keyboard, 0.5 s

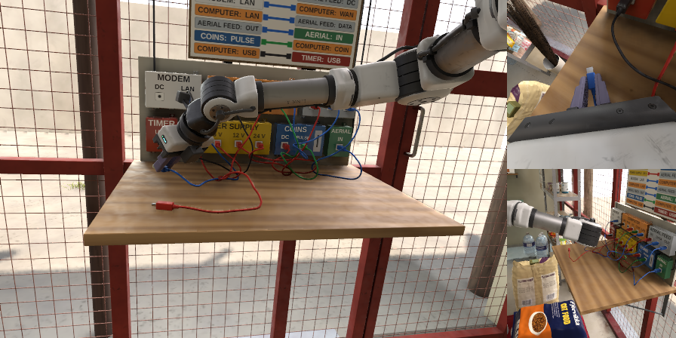R -187 191 695, -57 70 43, 62 1 79, 14. Base. Camera 231, 2 26 97, 100 -7 0

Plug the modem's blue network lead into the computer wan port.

> d13 r122 w11 e8 x14
